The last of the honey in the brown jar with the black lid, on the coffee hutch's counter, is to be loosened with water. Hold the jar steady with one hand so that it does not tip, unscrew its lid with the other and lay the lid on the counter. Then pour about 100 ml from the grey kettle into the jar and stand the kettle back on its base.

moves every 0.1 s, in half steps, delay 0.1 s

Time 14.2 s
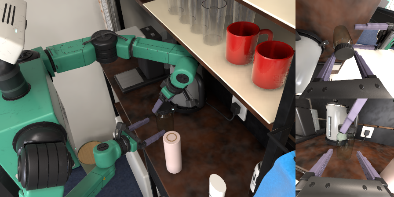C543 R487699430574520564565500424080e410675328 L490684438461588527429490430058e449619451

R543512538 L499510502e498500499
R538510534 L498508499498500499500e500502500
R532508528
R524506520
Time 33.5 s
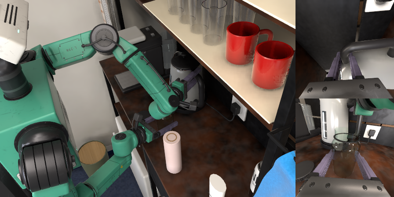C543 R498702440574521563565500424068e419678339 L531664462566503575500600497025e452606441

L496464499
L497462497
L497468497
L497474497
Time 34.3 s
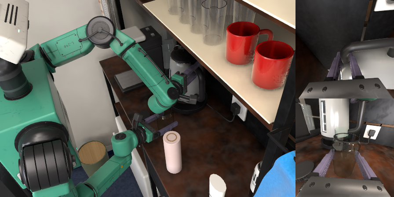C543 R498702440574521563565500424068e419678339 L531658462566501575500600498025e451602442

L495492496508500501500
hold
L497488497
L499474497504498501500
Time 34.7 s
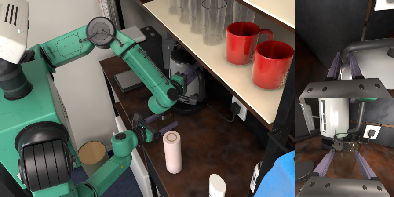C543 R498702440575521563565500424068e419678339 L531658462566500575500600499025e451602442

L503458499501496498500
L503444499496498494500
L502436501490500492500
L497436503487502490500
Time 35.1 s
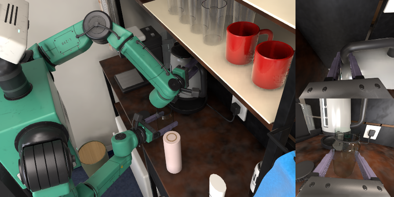C543 R498702440574521563565500424068e419678339 L532650462565504576503600492025e449598443

L492440503483506489500
L489448496479506488500
L488456487478504489500
L486468475478502489500
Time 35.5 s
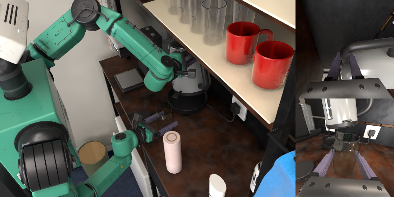C543 R498702440575521563565500424068e419678339 L530638462568514572511595471024e441587452

L487474467477500487500
L486484458475498486500
L487490450475494486500
L486498441477490487500
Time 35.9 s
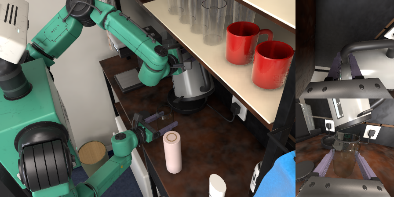C543 R498702440575521563565500424068e419678339 L528636455569522569519587454024e439586453

L487500435479488488500
L487506428480486486500
L487508424480482486500
L485512421482480486500
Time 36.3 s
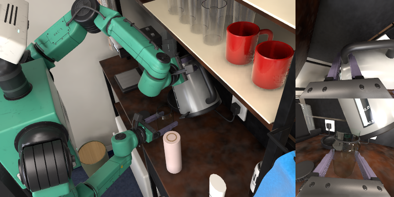C543 R498702440575521563565500424068e419678339 L526639439562529573534574442024e446590444

L484512419482480486500
L483514416486478486500
L481514416488478487500
L482510424493480491500
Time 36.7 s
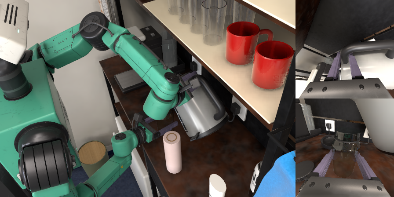C543 R498702440574521563565501424068e419678339 L523643421551533580551564442024e452597427

L483504444494482493500
L478496479491490490500
L477492508487498484500
L478488524489500485500
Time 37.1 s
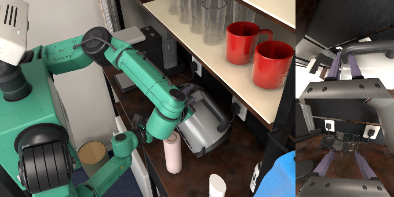C543 R498702439574521563565501424068e419678339 L519644415546535581559556442024e453599423

L479492520492498488500
L486492508494498493500
hold
hold
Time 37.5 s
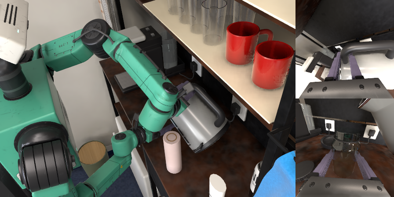C543 R498702440575521563565500424068e419678339 L517644418547537580561552440024e452598426

L496492499496500494500
L496492500494500493500
L496492500494500493500
hold
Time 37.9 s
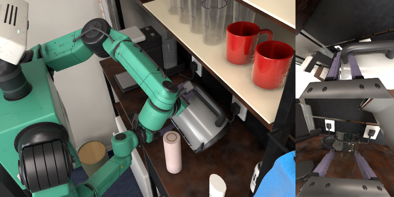C543 R498702439574521563565500424068e419678339 L517644418547538579562550439024e452598428

L495492496498500495500
hold
L494492498496500494500
L489490506492500488500e496488516
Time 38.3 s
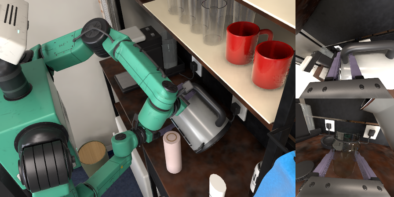C543 R498702439574521563565501424068e419678339 L517644417548538579562549439024e452597428

L482486512486500482500e490474526
L479486515482500480500e485466528
L479486515484500481500e484468526
L478486517484498481500e484472526
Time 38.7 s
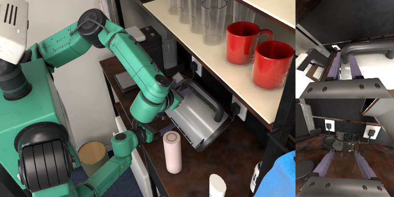C543 R498702439574521563565500424068e419677339 L514643421554540574567534434024e449591434

L478490517484498481500e484478530
L478490517482498480500e485486533
L479492515484498481500
L484490509489498485500
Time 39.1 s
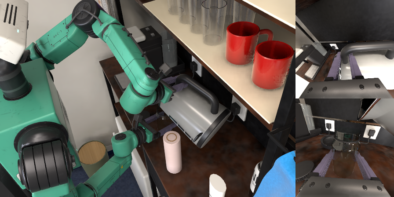C543 R498702439574521563565500424068e419677339 L510642425558542570570519431024e446587441

L491492501
hold
hold
L497492497494502493500
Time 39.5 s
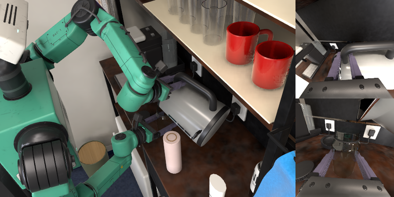C543 R498702439574521563565500424068e419677339 L510642425558541570571518431024e445587442

hold
L494492498
hold
L496492499494500493500
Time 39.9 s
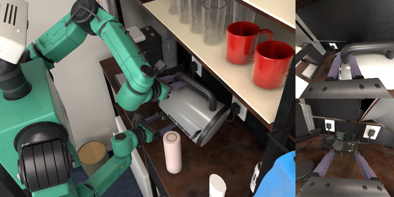C543 R498702439575521563565500424068e419677339 L510642425558542569570517431024e445587442

L493488506488502493500
L489484513483504493500
L485482516481504495500
L486482514483504493500
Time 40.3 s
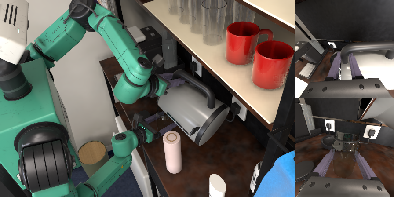C543 R498702439574521563565500424068e419677339 L508641428560548564568511428024e441586449

L492486505490502494500
hold
L498492495
L498492495494500493500
